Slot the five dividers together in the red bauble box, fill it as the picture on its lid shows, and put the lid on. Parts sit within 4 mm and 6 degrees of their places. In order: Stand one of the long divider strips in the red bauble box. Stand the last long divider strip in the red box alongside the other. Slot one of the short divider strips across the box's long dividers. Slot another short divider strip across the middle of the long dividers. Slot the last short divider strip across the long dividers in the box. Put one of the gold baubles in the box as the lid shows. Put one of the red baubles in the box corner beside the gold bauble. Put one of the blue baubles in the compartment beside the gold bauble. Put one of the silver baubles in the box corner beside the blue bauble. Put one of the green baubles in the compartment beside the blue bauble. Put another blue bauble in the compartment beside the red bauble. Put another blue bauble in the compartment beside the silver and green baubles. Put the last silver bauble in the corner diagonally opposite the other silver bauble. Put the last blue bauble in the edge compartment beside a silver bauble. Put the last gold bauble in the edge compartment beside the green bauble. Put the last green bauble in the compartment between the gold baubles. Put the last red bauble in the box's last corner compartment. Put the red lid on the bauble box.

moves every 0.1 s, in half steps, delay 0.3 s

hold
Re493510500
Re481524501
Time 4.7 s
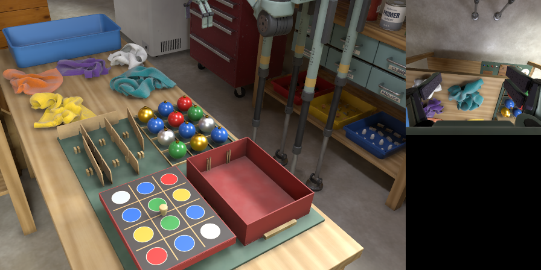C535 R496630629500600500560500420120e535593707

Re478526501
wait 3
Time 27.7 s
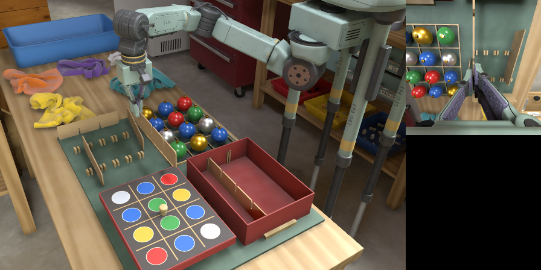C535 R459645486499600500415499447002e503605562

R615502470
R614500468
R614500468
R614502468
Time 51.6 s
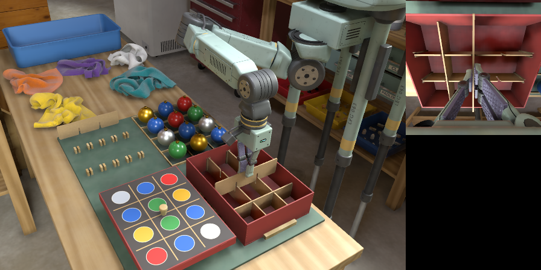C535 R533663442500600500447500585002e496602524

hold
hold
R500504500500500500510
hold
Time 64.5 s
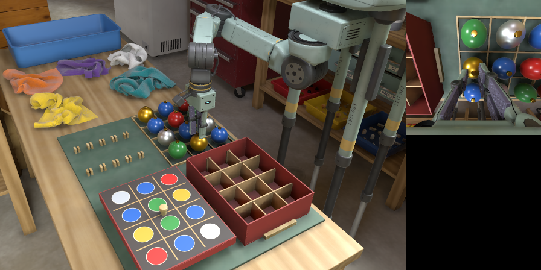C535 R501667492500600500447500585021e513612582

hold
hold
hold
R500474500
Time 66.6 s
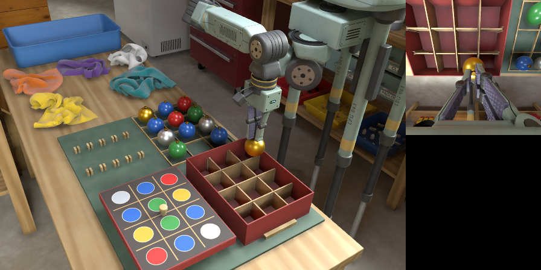C535 R541649460500600500447499585008e500594540

R499536501
R499518501500500500508
hold
R500498500
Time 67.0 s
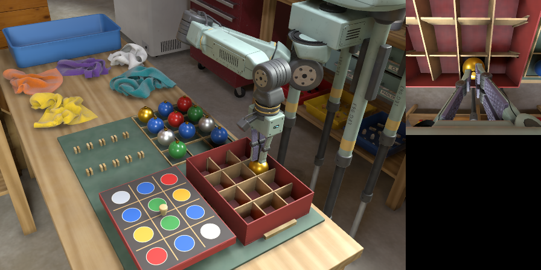C535 R544664458500600500447500585008e496604535

hold
hold
hold
hold
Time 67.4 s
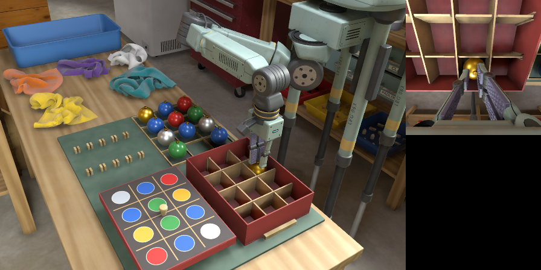C535 R543667458500600500447500585016e495604535

R495478507
R488458519500500500506
R472462547
R458480573
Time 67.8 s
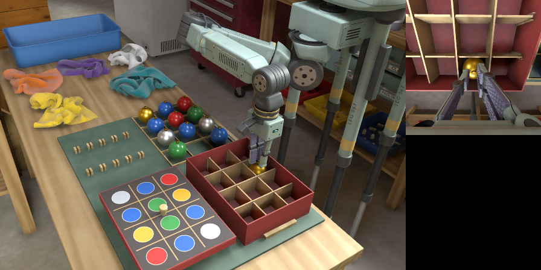C535 R543666458500600500447500585016e496604535

R447494588e524534620
R445498592e533542624
R444500593e544544621
R444502596e557536621
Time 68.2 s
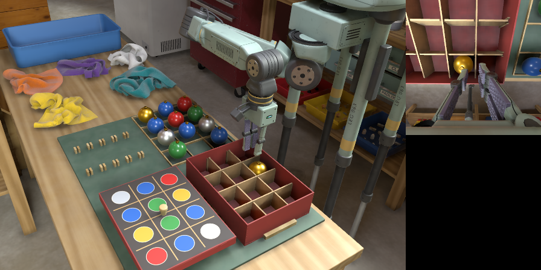C535 R538660466500600500447500585022e498604548

R444502596e575510618
R444500596e583504608
R444500596e589500597
R444500593e590498583
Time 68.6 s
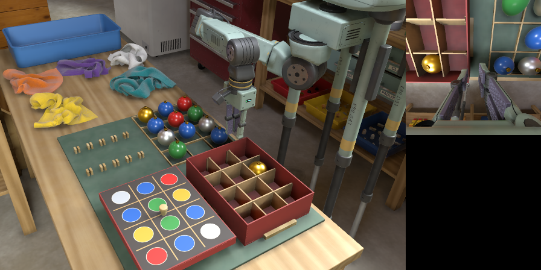C535 R527660485500600499447501585022e507613573

R444500593e595484573
R442498594e593482562
R442500594e579500550
R442502594e569512541
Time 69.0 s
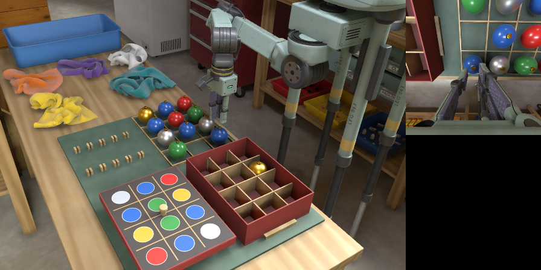C535 R515660505501600500447501585022e525614594

R444502593e568490531
R444502593e558488523
R444506593e547502520
R444512590e533520516
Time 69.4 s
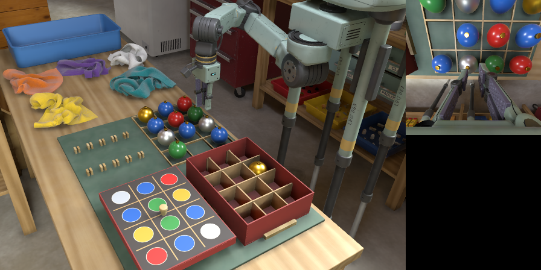C535 R504660524501600500447501585022e542614605

R455514575
R466514555
R478508530
hold
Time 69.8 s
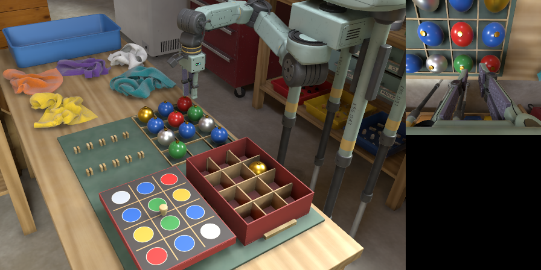C535 R492661543501600500447501585022e552614609

R500500500
hold
R500502500
R499514499
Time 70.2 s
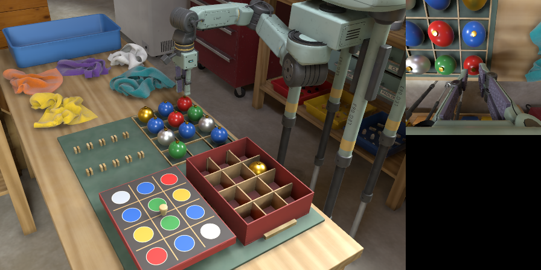C535 R487663551500600500447500585022e554616610

R499524499
R499522499
R500516500500502500486
R500508500
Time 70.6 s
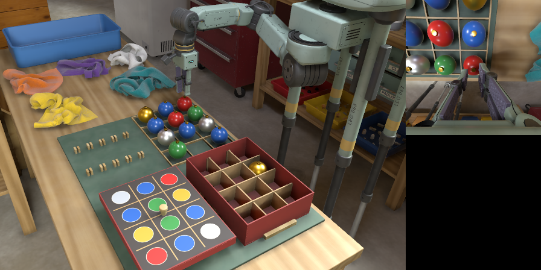C535 R487664551500600500447500585022e554616610

R500506500
hold
hold
hold
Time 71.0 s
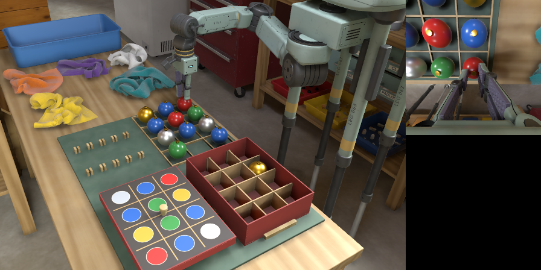C535 R487668551500600500448500585019e554618611

hold
hold
R500472500
R501442499
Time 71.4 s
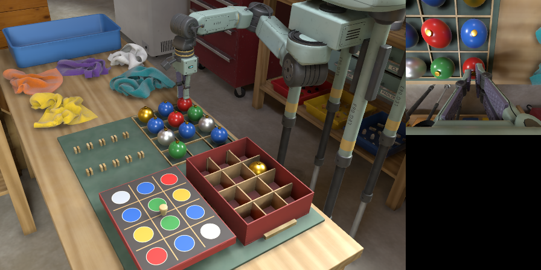C535 R487668551500600500448500585008e554618611

R505412493e508422488
R512402481e508410482
R528414453
R544446426
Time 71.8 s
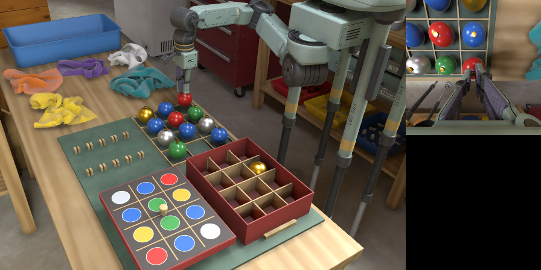C535 R488660551500600500448500585008e554615610

R555474405
R560492399e463482479
R561502400e453490478
R561502400e452480470
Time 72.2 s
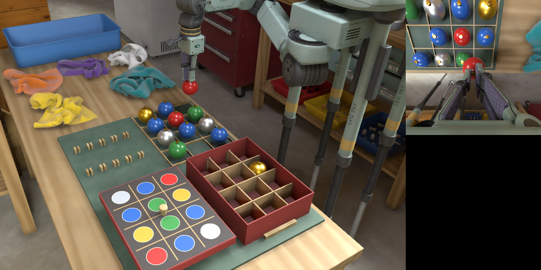C535 R494645540500600500448499585008e554601607

R559502401
R561502400e436480455
R563502396e410504447
R561502397e406504437
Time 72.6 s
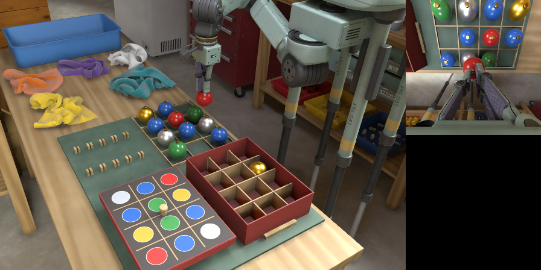C535 R506645520500600501448499585008e546596601

R560502399e405502421
R562500399e403502407
R561500400e407506396
R558504403e412510386
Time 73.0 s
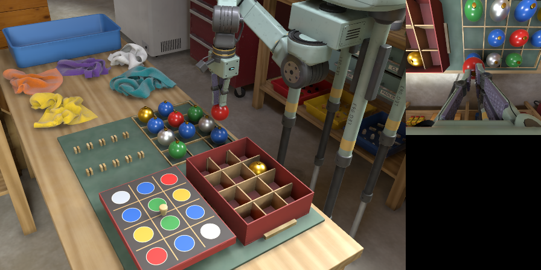C535 R518645499500600501448499585008e530593590

R550520415e432508397
R536542435e445524418
R520568466e456550451
R508586488e467558478
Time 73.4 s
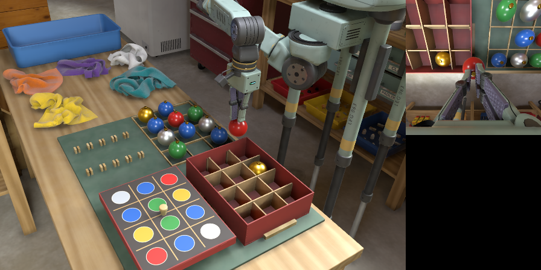C535 R531645479500600501448499585008e512593569

R501582499
R500564500
R500538500
R499516501499498501508
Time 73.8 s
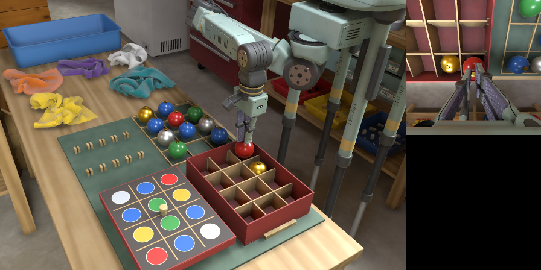C535 R534660473500600501448499585008e502600557

hold
R500498500500500500500
hold
hold
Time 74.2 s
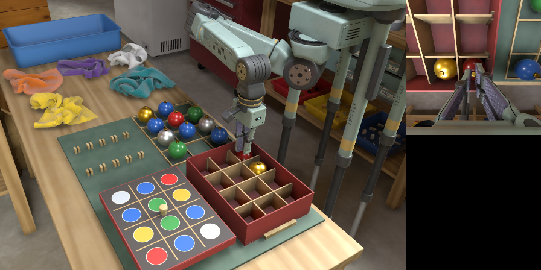C535 R534667473500600500447500585010e501604556

hold
hold
hold
hold
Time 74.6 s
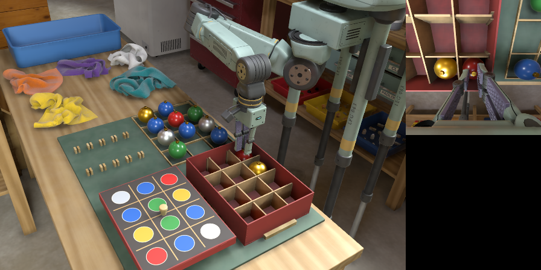C535 R534667473500600500447500585016e501604556

hold
hold
R497476505
R492454515500500500506
R479448537
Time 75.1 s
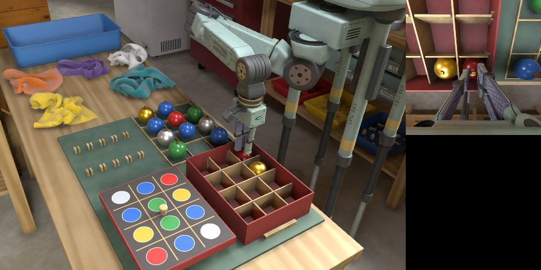C535 R534666473500600500447500585016e501604556

R467460559
R456480577e541534594
R451500584
R451518584
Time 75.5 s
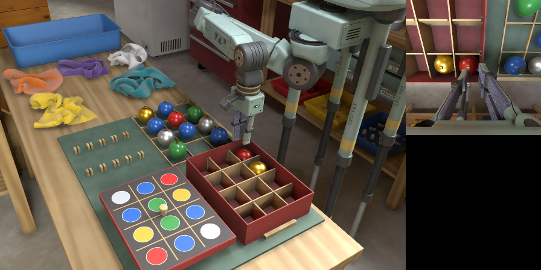C535 R532658477500600500447500585023e504602561

R455526578
R462528566
R473524548
R487516525
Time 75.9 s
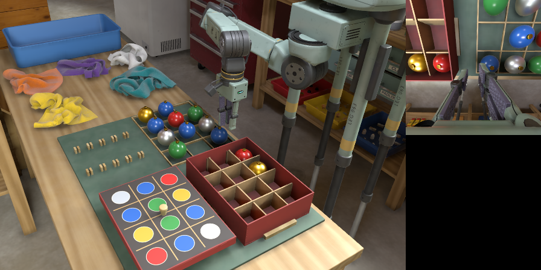C535 R522659494500600500447501585023e513610581

R495506510
hold
hold
R500514500
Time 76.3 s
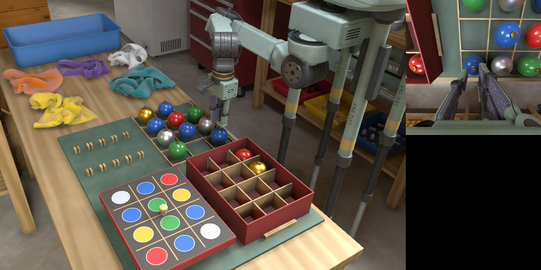C535 R517663502500600500447500585022e521617591

R500524500
R500524500
R499516499500500500486
R500508500
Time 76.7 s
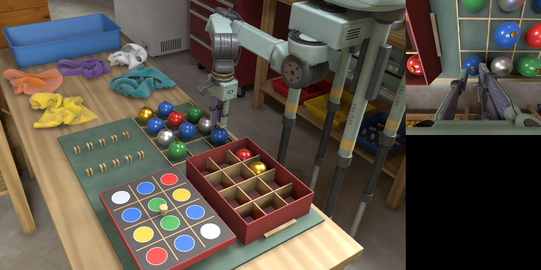C535 R517665503500600500447500585023e521617591

R500504500
R500502500
hold
hold
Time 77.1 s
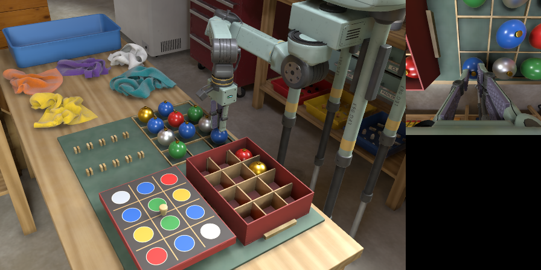C535 R517668502500600500447500585013e521619592

hold
hold
R500474500
R500442500e509450498
R502412496e516418497
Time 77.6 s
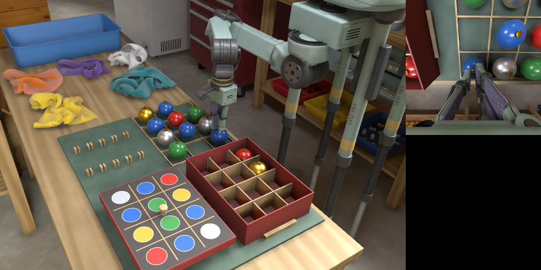C535 R517668502500600500447500585008e521619592

R508398488
R523410460
R541434431
R552468411e444448410
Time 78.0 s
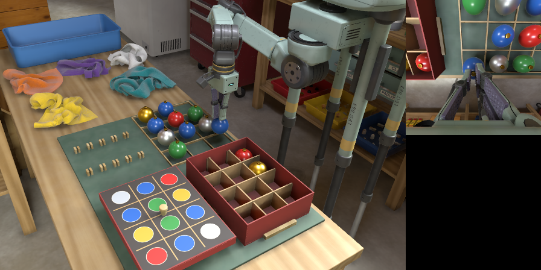C535 R517655502500600500447500585008e523610591

R558488403e441456397
R560500399e440466385
R559502401e439484375
R562502399e440498363
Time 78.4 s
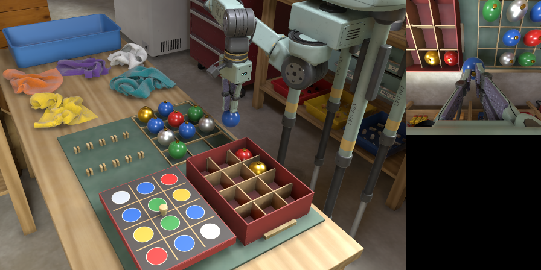C535 R526643488500600501447499585008e517596579

R561502397e445512354
R558502400e464506358
R559506401497500500500e474516357
R553526410e486518373
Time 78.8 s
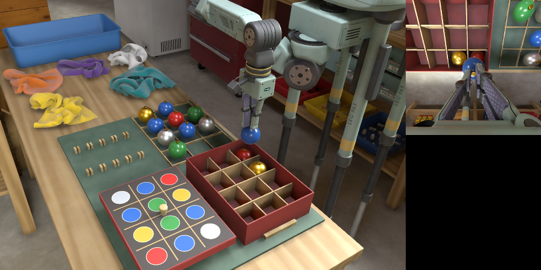C535 R538643467500600501447499585008e504591553

R545552425
R528578451
R513590478
R502584496
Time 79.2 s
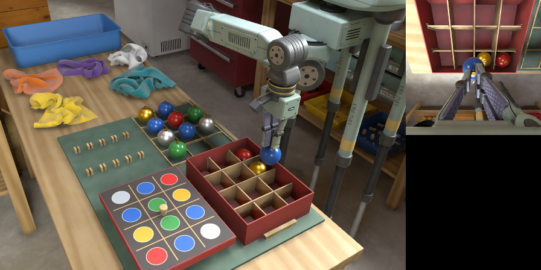C535 R550646448500600501447499585008e499594524

R500566500
R499538501
R499518501500500500507
hold
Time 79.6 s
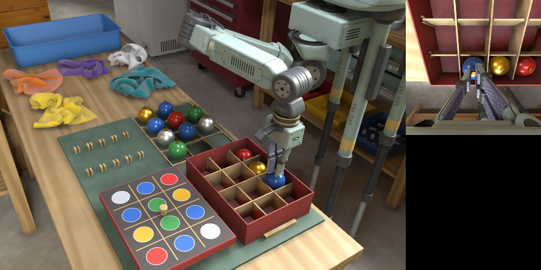C535 R553663443500600500447500585008e498598515

R500498500
hold
hold
hold
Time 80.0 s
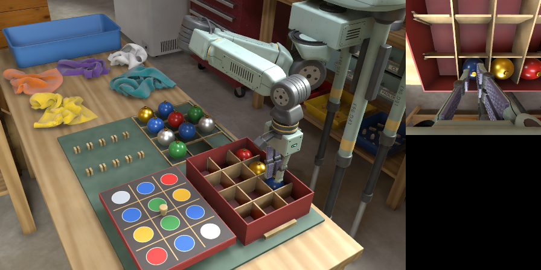C535 R553667443500600500447500585016e497600514

hold
hold
R492476509
R484456525500500500506e499492538
R467454553e496500573
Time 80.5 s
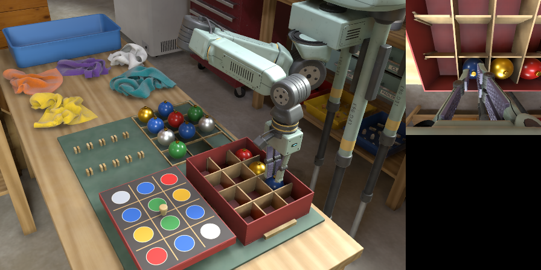C535 R553666443500600500447500585016e497600515

R454472578
R444488593
R445498595
R444500596
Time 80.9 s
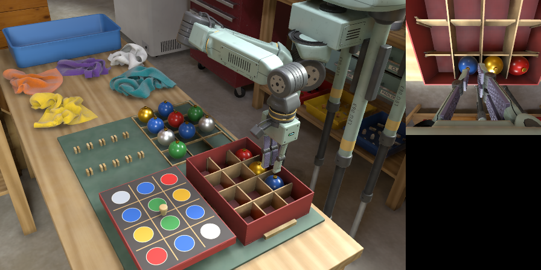C535 R549660448500600500447500585022e497599522

R444500596
R442500597e535546627
R442502597e548542623
R442502594e568512621
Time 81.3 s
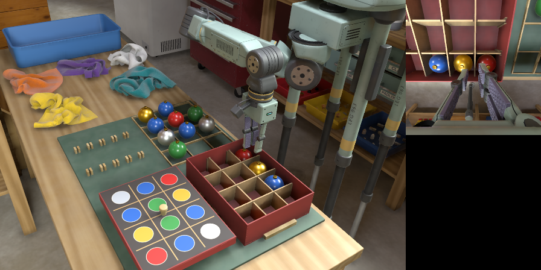C535 R538658467500600500447500585022e498604549

R441502596e578510618
R444500596e586502605
R444504596e591504596
R442510594e590508586
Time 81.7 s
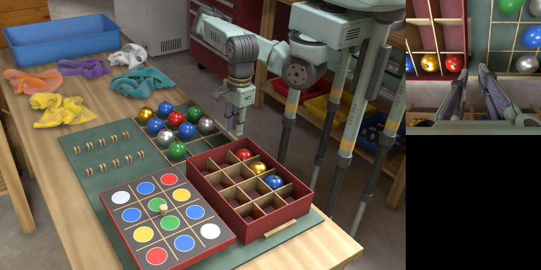C535 R526658487500600499447501585022e508611575

R447518588e587502570
R453522577e574500552
R467520556e549508534
R481512530e522512515
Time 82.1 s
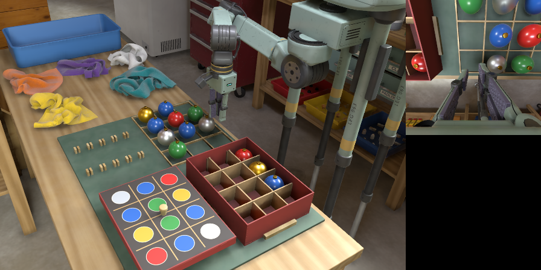C535 R515659506500600500447500585022e526613595

Re507502505
hold
hold
R499512499
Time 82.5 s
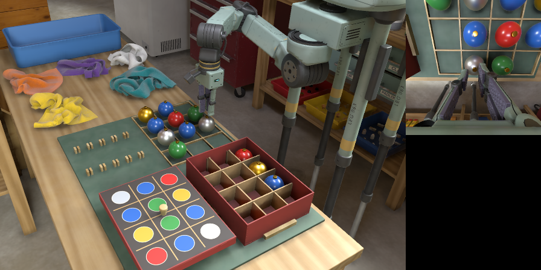C535 R508663519500600500447500585022e538615603

R499524499
R500524497
R500516497500500500487
R500508500
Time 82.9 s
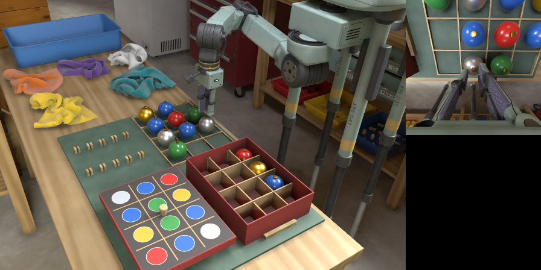C535 R507664519500600500447500585022e538615603

hold
R500502500
hold
R500500500500500500497
